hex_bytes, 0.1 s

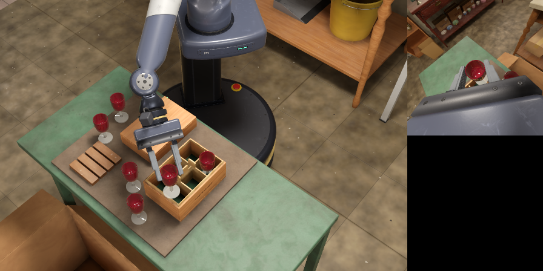R -109 1056 696, 26 60 -76, -95 0 -32, 42. Base. Camera 1260, -2 79 61, 100 2 0

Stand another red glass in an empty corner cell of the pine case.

7E37B07CF800800800B42800800800
